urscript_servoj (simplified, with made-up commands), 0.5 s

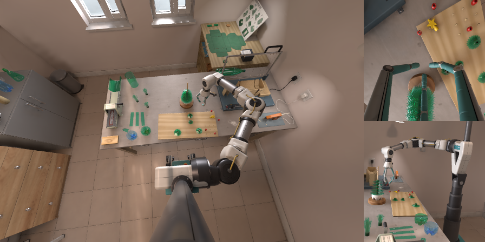R joints 92 41 -110 71 -83 73 87, 622 -240 146, 0 0 -100, -53 85 0, 31, tips 0 -22 200, 19 11 199, -19 11 200. Torso joints 415. Base. Camera 44 -12 1155, 37 -2 -93, -7 -100 0
servoj([1.6099, 0.7083, -1.9147, 1.2325, -1.4438, 1.2708, 1.5141])
rq_move(210)
set_thumb([0.000, -0.022, 0.200])
set_index([0.019, 0.011, 0.199])
set_middle([-0.019, 0.011, 0.200])
set_torso([0.415])
set_base([0.000, 0.000, 0.0000])

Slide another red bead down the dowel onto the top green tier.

servoj([1.5077, 0.8672, -1.9597, 1.2223, -1.4653, 1.1364, 1.3541])
set_index([0.018, 0.010, 0.199])
set_middle([-0.018, 0.011, 0.199])
